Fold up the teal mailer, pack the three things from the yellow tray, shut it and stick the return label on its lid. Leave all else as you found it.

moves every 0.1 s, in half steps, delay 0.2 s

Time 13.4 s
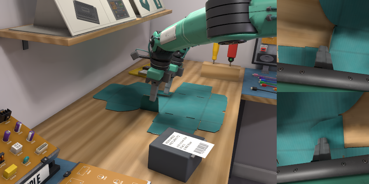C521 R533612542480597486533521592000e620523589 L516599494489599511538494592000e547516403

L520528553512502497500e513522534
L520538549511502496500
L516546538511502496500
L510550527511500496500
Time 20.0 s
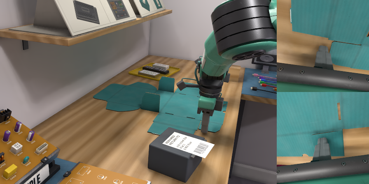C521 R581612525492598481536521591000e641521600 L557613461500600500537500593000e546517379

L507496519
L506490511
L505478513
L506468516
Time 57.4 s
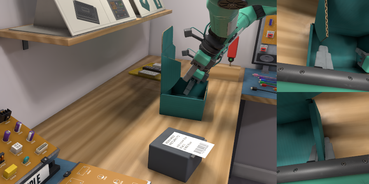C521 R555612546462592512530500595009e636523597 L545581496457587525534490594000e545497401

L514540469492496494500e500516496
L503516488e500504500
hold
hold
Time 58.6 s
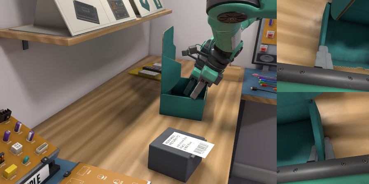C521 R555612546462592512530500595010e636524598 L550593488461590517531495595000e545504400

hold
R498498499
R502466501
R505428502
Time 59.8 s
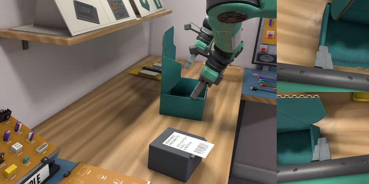C521 R554585558453588492519519596000e655510605 L550593488460590517531495595000e545504400

R451472550478490510500
R445478534489494506500
R450486495
R465494456
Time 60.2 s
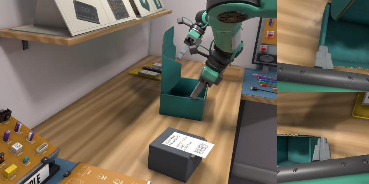C521 R545579570448580471508538592000e661508606 L550593488460590517531495595000e545504400

R511498432500500500500
R557502429
R565502426
R545502426500500500500e510490502
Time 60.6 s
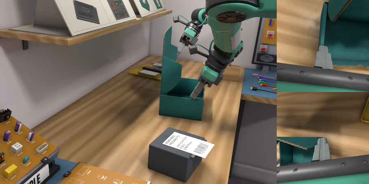C521 R543577562448580470507539592000e656509605 L550593488460590517531496595000e545504400

R519504425509504500500e477498496
R497502426520510500500e451506493
R478502433524512500500
R460502444526514501500
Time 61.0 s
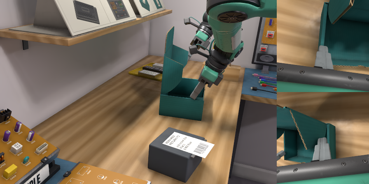C521 R551577547447581475509535593000e658508606 L550593488460590517531496595000e545504400

R444502459523512502500
R437502474519510502500
R440502492511506501500
R447504506
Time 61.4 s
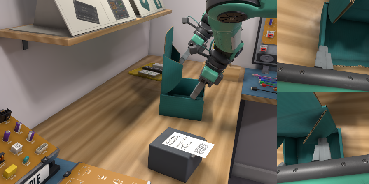C521 R542577537445583494518518597000e641511602 L550593488460590517531496595000e545504400

R467504509
hold
hold
hold
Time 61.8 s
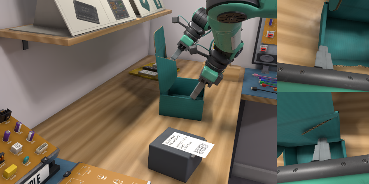C521 R533577537445584498519515597000e632512598 L550593488460590517531495595000e545504400

hold
R505504498
R545504492
R585504486
R597500489
R587496492e555488519
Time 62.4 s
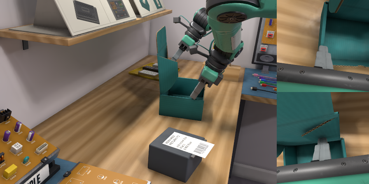C521 R537577537445584498519515597000e634512599 L550593488460590517531495595000e545504400

R580492499e554482516
R571488504
R545492503
R517498501
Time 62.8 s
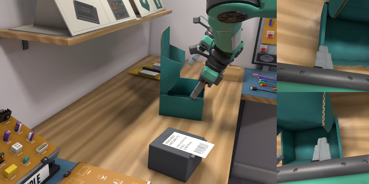C521 R556576535445583498520515597000e647511603 L550593488460590517531495595000e545504400

hold
hold
hold
hold
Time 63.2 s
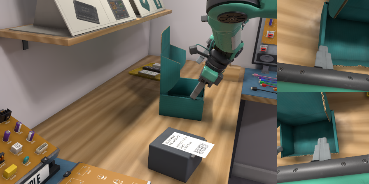C521 R562574536445583498519515597000e652509605 L550593488460590517531495595000e545504400

hold
R500504500
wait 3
R513518548500500500540 L498494486
R523534599500500500540 L495460467e493462462
R522540625500500500540 L492442441
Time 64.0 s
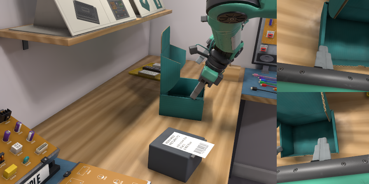C521 R562575536445583498519515597000e652509605 L550593488460590517531496595000e545504400

R509538621502500501540 L495446421e495446419
R476540610502500501523 L492462406e501456412
R444542602503502499500 L488470411
R425544597502510495500 L491484443
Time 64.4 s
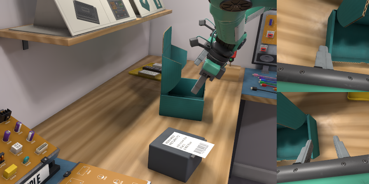C521 R565582559445583498519515597060e669506607 L549584477461590517531495595000e544496388

R418542592504518491500
R415542589507530485500 L503502499
R412542587509540480500e383520477
R410540582512542479500e370518467
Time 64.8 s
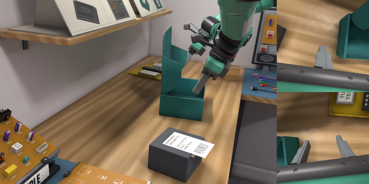C521 R550590580448585502526513596063e661509606 L547579465461591517531495595000e545491375

R409536579511536481500
R411536580508522488500
R417536576
R447524548
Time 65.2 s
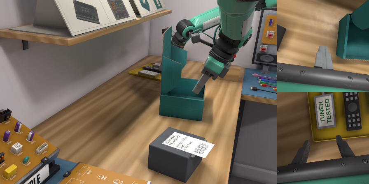C521 R531599599464591520552502586063e637513600 L547579465461591517531495595000e545491375

hold
hold
hold
hold
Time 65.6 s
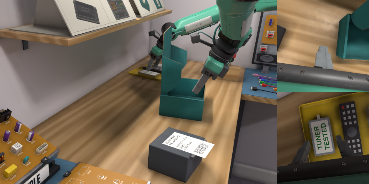C521 R519604610466592522555500584063e624518593 L547580465461591517531495595000e545491375

R501502498500502500500
L502502496
hold
hold
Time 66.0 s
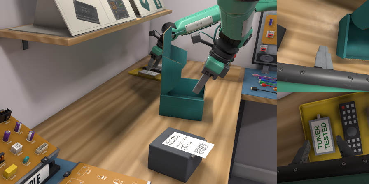C521 R520604610466591522555500584063e624518593 L547579465461591517531495595000e545491375

hold
hold
R494502499500498500500
R488506501500496500500
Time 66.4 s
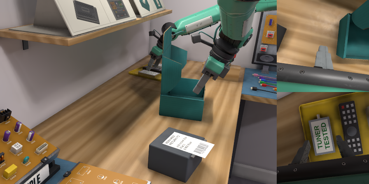C521 R520604610466591522555500583063e624518593 L547579465461591517531495595000e545491375

R491514500
R498522499
R501528498
R503532499
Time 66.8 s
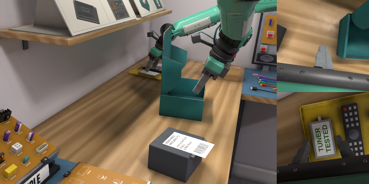C521 R518606610466592522554500584063e623519592 L547579465461591517531495595000e545491375

R502526496
R502516496
R501506498
hold
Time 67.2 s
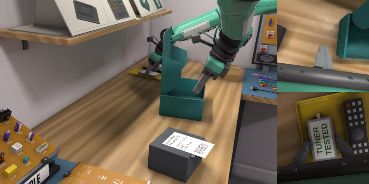C521 R518612610466591522554500584063e621522590 L547579465461591517531495595000e545491375

R503500499500500500484
hold
hold
hold
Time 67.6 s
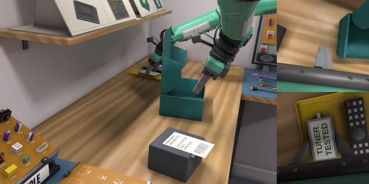C521 R518612610466591521554500584057e621523590 L547579465461591517531495595000e545491375

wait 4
R503498497
hold
hold
hold
R502474496
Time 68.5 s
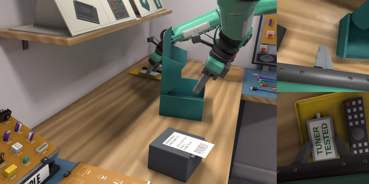C521 R518612610466592522554500584057e621522591 L547579465461591517531495595000e545491375

R506450492
R540448466
R576462434
R597468417500496500500
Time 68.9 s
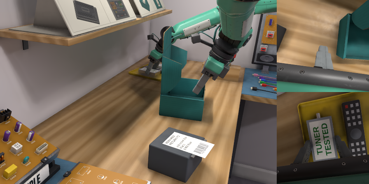C521 R518607610466591522554500584057e623520592 L547580465461591517531495595000e545491375

R596468414500494500500
R596472414500488500500
R595474412498484499500
R598474411498480499500
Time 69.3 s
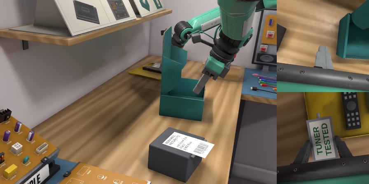C521 R536599595465591521552500585057e639513601 L547579465461591517531495595000e545491375

R598474411500480500500e561476515
R596476410500478500500e557482511
R589478407498480499500e545486507
R580480398499480497500e527494504
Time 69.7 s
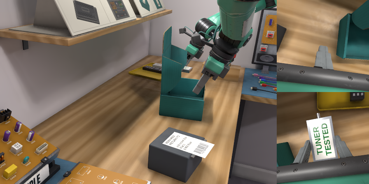C521 R556594577462591517541500591057e655509605 L547579465461591517531495595000e545491375

R564478389501480498500 L501500498
R533482379
R499486377
R460492381498498499500
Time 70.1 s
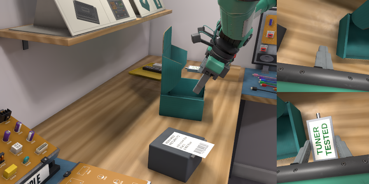C521 R572589556461591511527500596057e661508606 L547579465461591517531495595000e545491375

R431496396
R405498424e376514454
R396498453e396504454
R429500476
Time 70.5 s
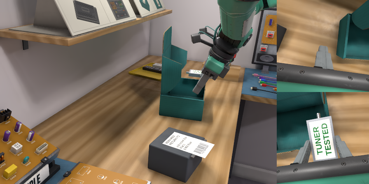C521 R566587533461592510525500597057e639513601 L547579465461591517531495595000e545491375

R474500490
hold
hold
hold
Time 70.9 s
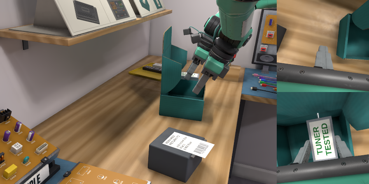C521 R551586526461592510525500597057e625514594 L547580465461591517531495595000e545491375

hold
R500502500
hold
hold
